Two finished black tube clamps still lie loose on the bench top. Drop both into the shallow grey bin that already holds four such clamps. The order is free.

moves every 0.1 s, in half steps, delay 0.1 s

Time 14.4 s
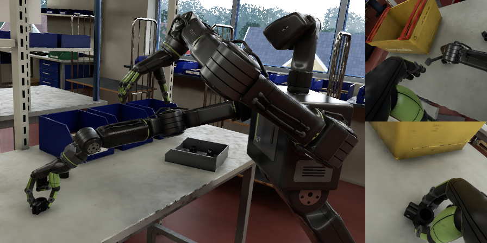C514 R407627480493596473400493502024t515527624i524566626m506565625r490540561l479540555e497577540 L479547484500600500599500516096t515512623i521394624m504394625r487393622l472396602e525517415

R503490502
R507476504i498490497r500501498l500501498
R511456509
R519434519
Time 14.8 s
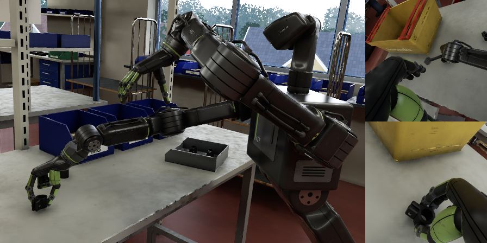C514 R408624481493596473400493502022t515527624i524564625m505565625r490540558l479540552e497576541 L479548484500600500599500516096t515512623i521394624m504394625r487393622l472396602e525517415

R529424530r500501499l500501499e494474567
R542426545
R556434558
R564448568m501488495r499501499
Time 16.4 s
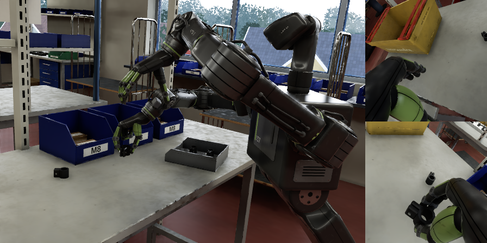C514 R461601540492596473400492502022t516527624i524564625m506565625r490542556l478542551e529568615 L479547484500600500599500516096t515512623i521394624m504394625r487393622l472396602e525517415

R572498578498498499500
R572498578
R573498576
R573498576
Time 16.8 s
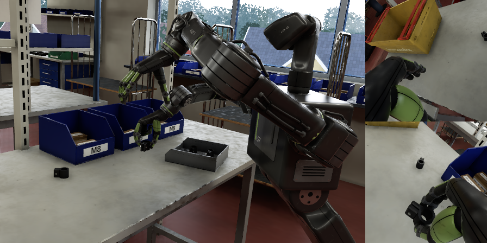C514 R476602557492596472400492501022t516527624i524564625m506565625r490542556l478542551e553557627 L479547484500600500599500516096t515512623i521394624m504394625r487393622l472396602e525517415

R570496577e622436505
R570496577e620442493
R570498577
R570498577500498500500
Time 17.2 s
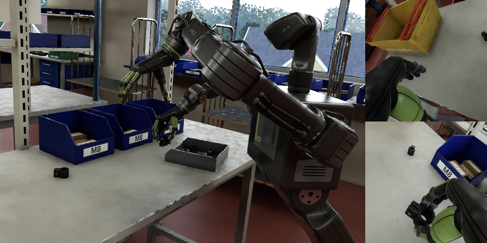C514 R493602576493596472400492501022t516527624i524564625m506565625r490542556l478542551e586540627 L479547484500600500599500516096t515512623i521394624m504394625r487393622l472396602e525517415

R572498578e600448461
R572496578e598478460
R571498579e599512463
R570498577e591538465
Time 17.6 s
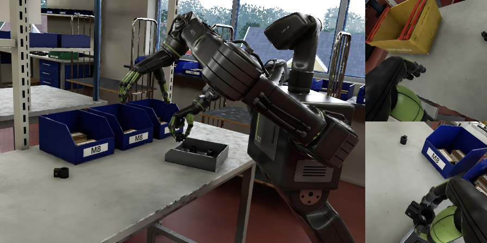C514 R507602592493596472400492500022t516527624i524564625m506565625r490542556l478542551e603533620 L479547484500600500599500516096t515512623i521394624m504394625r487393622l472396602e525517415

R569504571e578548466
R561512561
R546520547
R525524528
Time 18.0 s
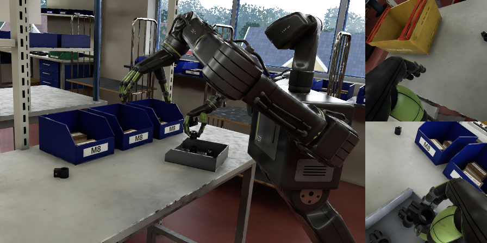C514 R521604607492596472400492500022t516527624i524564625m506565625r490542556l478542551e620542612 L479547484500600500599500516096t515512623i521394624m504394625r487393622l472396602e525517415

R510522511
R503510502
hold
hold
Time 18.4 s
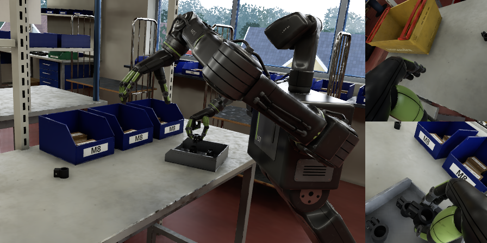C514 R524608610493596472400493499022t516527624i524564625m506565625r490542556l478542551e622545611 L479547484500600500599500516096t515512623i521394624m504394625r487393622l472396602e525517415

hold
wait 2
R498500496
hold
hold
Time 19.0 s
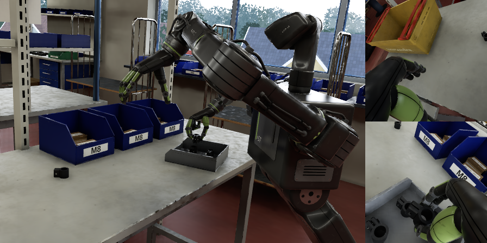C514 R523608609493596472400493499022t516527624i524564625m506565625r490542556l478542551e622545611 L479547484500600500599500516096t515512623i521394624m504394625r487393622l472396602e525517415

R497510501
R496526502t500523492i498491497r500501499
R499540502502498501500
R500548500
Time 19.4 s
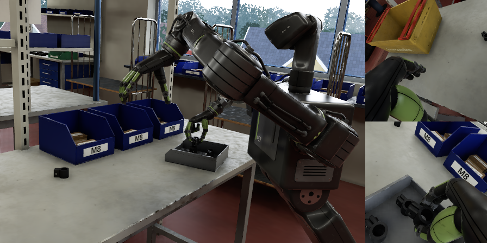C514 R523612610493596472400493499022t515527624i524564625m506565625r490543556l478542551e621546612 L479547484500600500599500516096t515512623i521394624m504394625r487393622l472396602e525517415

R500548500
R498540499
R499532497
R501524498
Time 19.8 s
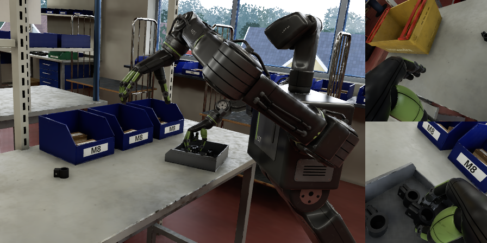C514 R522623610493596472400492498022t515527624i524564625m507565625r490543556l478542551e619550615 L479547484500600500599500516096t515512623i521394624m504394625r487393622l472396602e525517415

R501516498
R501510498
R501504498
hold
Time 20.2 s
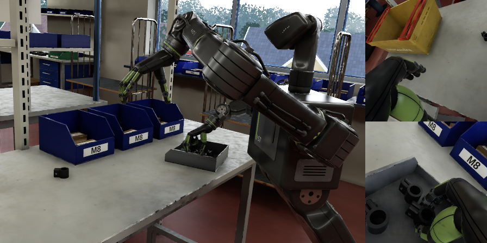C514 R523627610493596472400492498022t515527624i524564625m507565625r490543556l478542551e618552615 L479547484500600500599500516096t515512623i521394624m504394625r487393622l472396602e525517415

hold
Rt501511497i499495499m500493498
Rt501500500i500499500m500499500
Rt500498500i500502500m500502500
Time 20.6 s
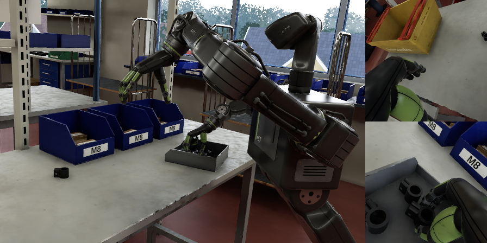C514 R523626610493596473400492498023t515527624i524564625m507565626r490543556l478542551e618552615 L479547484500600500599500516096t515512623i521394624m504394625r487393622l472396602e525517415

Rt500497500i500504500m500504500
Rt499495500i500507500m500507500r500499502l500499502
Rr500497503l500499504
Rt500498500r500498506l500499503
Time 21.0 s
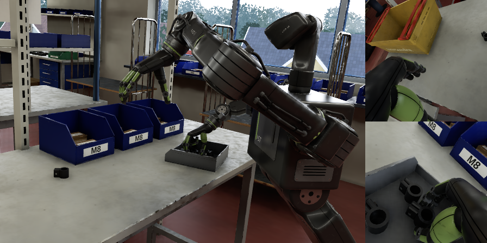C514 R523627610493596472400492498034t515522624i524570625m507571626r490542557l478541552e618552615 L479547484500600500599500516096t515512623i521394624m504394625r487393622l472396602e525517415

Ri499501500m500500499r500499504l501499505
R499488497
R499472497r500500502l501499503
R499448497500502500500r500500502l500500502
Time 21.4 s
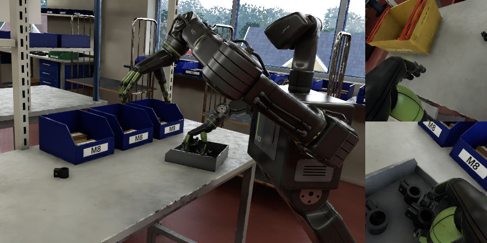C514 R523625610493596472400492498036t515521624i524572625m507572625r490540562l479540558e618552615 L479547484500600500599500516096t515512623i521394624m504394625r487393622l472396602e525517415

R498422496500504500500r500500502
R484412488498510499500r500500502l500500501
R460422473498520499500r500500502
R447446464497524501500
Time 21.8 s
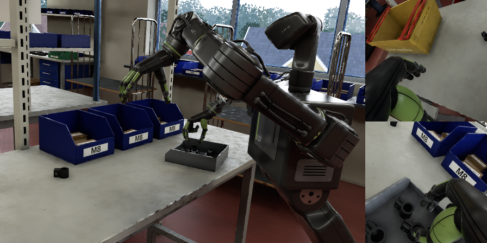C514 R520609609492596473400493505036t515521624i523572625m507572625r490540565l478539559e620544613 L479547484500600500599500516096t515512623i521394624m504394625r487393622l472396602e525517415

R445474463497520501500
R447490467497518501500
R450498467497516501500e428442514
R453500461496514502500e443488519
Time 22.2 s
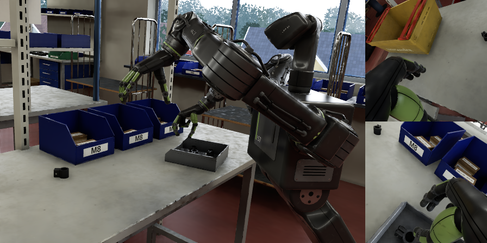C514 R508604602488596473402493520036t515521624i523572625m507572625r490540566l478539559e607527616 L479547484500600500599500516096t515512623i521394624m504394625r487393622l472396602e525517415

R455500463496514502500e468538529
R455498467497516501500e472558534
R446498466497520501500e452562536
R430500454497524501500
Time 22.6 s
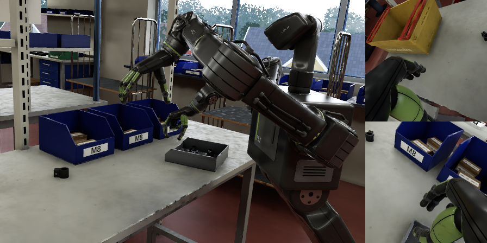C514 R497604594484595472405493531036t515521624i523572625m507572625r490540566l478539559e597531622 L479547484500600500599500516096t515512623i521394624m504394625r487393622l472396602e525517415

R416500445497526501500
R413500443499528502500
R414502442499530502500
R416500443497528501500
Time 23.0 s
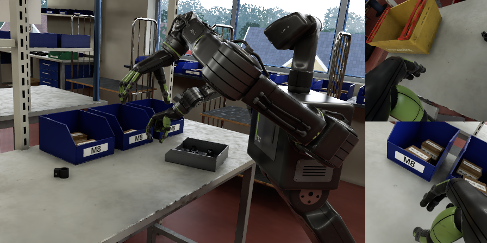C514 R479604583478594474413493549036t515521624i523572625m507572625r490540566l478539559e575546629 L479547484500600500599500516096t515512623i521394624m504394625r487393622l472396602e525517415

R417500444497528501500
R418502442497528501500
R417502441497528501500
R416500443497528501500e384544440
